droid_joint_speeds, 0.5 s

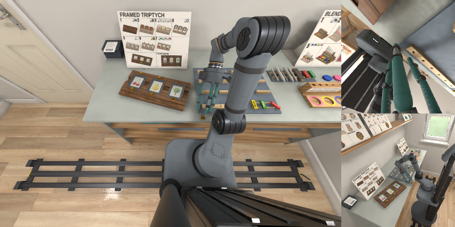R joints 24 -29 17 116 -25 110 -116, 307 -1 46, -70 12 -71, 70 -10 -71, 60. Torso joints 549. Base. Camera 4 171 564, 47 1 -89, 3 -100 0

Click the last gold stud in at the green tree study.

[0.00, -0.02, -0.02, 0.16, 0.11, -0.20, 0.08, 0.77, 0.000, 0.000, 0.000, 0.000]
